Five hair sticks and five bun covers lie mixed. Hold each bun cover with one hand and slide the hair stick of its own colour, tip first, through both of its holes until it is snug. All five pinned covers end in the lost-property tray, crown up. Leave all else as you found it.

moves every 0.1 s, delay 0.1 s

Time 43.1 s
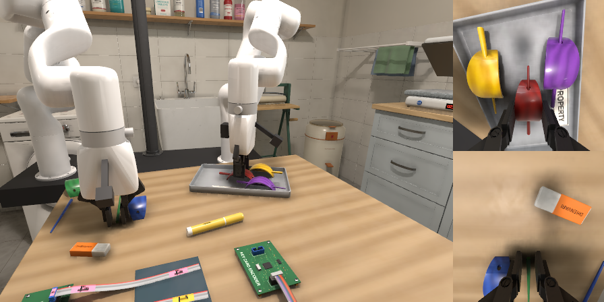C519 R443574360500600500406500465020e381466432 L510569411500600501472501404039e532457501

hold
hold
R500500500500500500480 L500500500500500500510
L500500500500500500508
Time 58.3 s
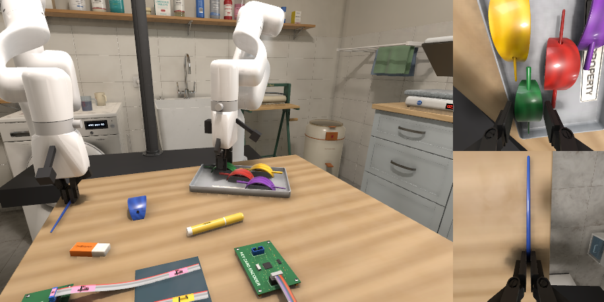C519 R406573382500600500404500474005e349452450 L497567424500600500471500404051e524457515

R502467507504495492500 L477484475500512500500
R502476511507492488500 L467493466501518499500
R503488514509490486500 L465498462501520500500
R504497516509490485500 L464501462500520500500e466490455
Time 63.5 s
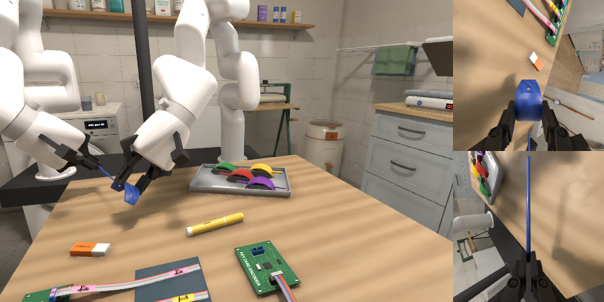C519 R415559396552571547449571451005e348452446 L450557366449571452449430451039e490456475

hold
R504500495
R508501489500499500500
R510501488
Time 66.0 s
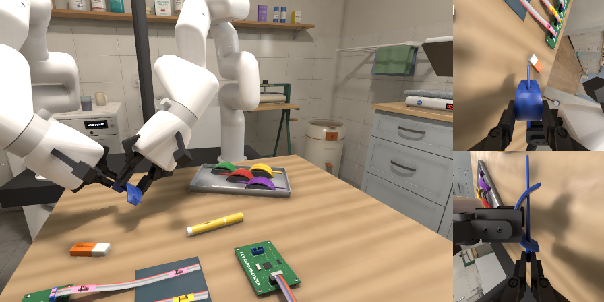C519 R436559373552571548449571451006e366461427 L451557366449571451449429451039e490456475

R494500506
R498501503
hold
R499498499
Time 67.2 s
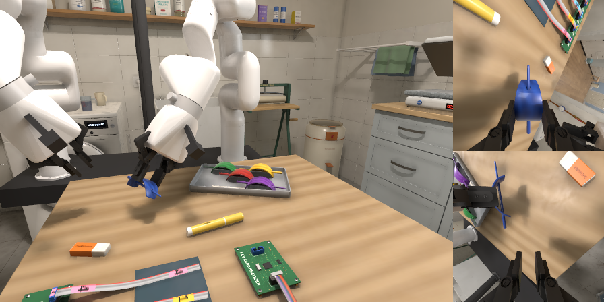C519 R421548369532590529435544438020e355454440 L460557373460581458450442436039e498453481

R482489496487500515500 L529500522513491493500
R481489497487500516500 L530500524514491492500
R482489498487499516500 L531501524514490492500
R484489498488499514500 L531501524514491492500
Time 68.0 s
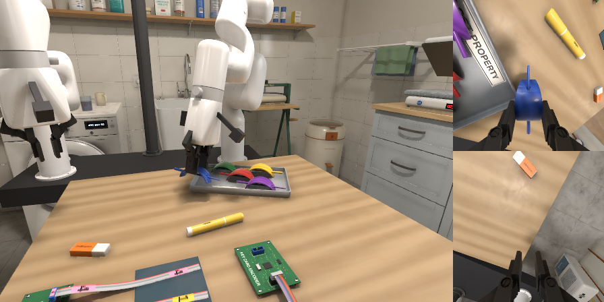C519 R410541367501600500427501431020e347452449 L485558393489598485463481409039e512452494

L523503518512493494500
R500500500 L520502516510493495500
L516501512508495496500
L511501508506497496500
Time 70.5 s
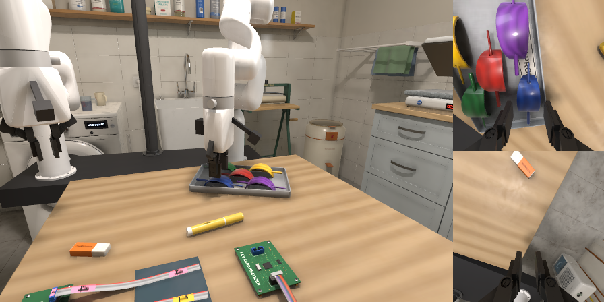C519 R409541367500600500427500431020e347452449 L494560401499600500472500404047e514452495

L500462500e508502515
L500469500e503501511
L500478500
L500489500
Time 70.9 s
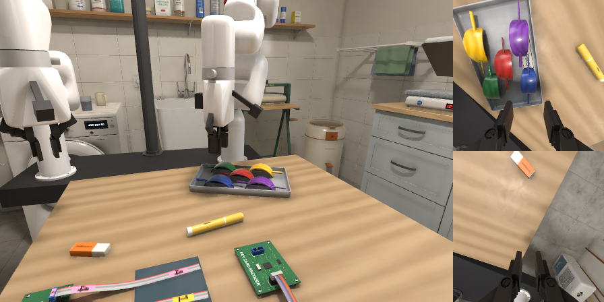C519 R409541367500600500427500431020e347452449 L494545401499600500472500404047e517453501

hold
hold
L500500500
hold
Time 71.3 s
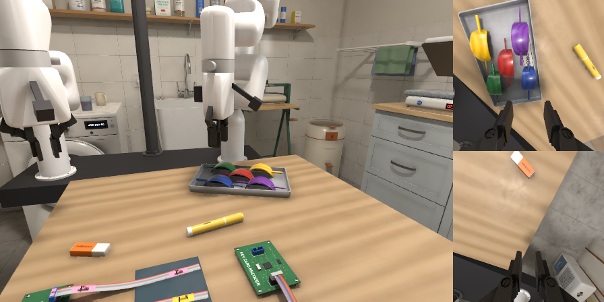C519 R409541367500600500427500431020e347452449 L494543401499600501472500404047e517453501

hold
hold
hold
hold
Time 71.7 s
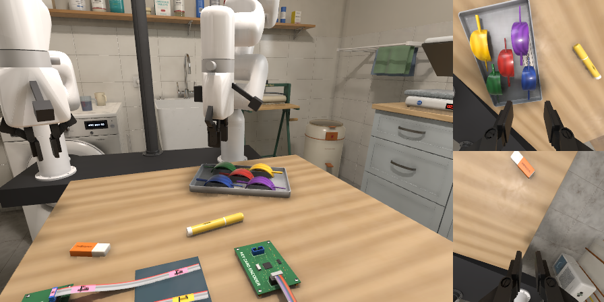C519 R409541367500600500427500431020e347452449 L494543401499600501472500404047e517453501

hold
hold
hold
hold
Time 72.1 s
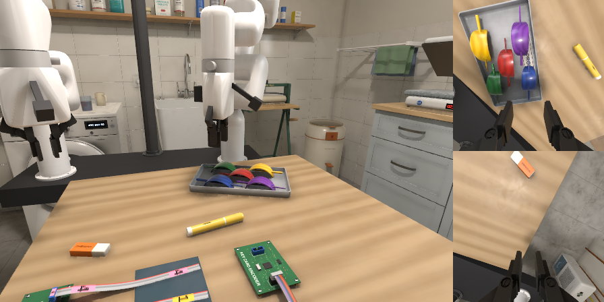C519 R409541367500600500427500431020e347452449 L494543401499600501472500404047e517453501

done
